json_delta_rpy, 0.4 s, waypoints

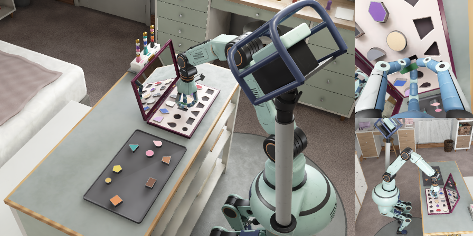R 445 -194 48, 1 -1 -100, -56 83 -1, 17, tips 0 -17 145, 13 7 145, -15 8 146. Base. Camera -97 1076 1272, 30 -66 -69, -90 -44 2

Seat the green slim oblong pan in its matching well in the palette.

{"arm": {"position": {"x": 0.1, "y": 0.0, "z": -14.1}, "rotation": {"roll": 0.0, "pitch": 0.0, "yaw": -1.0}, "grip": 0.01, "thumb": {"thumb_x": -1.0, "thumb_y": 5.8, "thumb_z": -2.5}, "index": {"index_x": -1.7, "index_y": -1.8, "index_z": -0.9}, "middle": {"middle_x": 6.2, "middle_y": -6.2, "middle_z": -3.3}}, "base": {"forward": -0.2, "left": 0.0, "turn_left": 0.0}}
